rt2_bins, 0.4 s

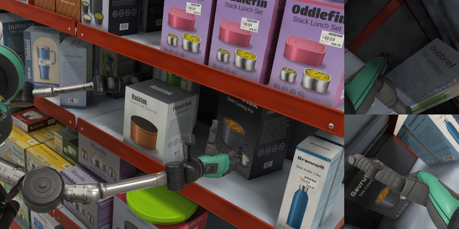R 742 -32 1263, 23 97 -3, 97 -23 -5, 74, tips 123 19 41, 23 108 123, 4 108 126, -12 104 122, -29 104 102. L 555 449 1279, 94 -35 -1, -35 -94 0, 96, tips 15 36 106, 21 -129 107, 4 -131 108, -13 -131 104, -31 -124 85. Camera 481 -1069 1832, 9 91 -41, 99 -6 10

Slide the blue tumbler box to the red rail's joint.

0 128 128 128 128 128 128 59 128 128 128 128 128 128 128 128 128 128 128 128 128 128 128 150 121 128 128 128 128 0 128 128 128 128 128 128 128 128 128 128 128 128 128 128 128
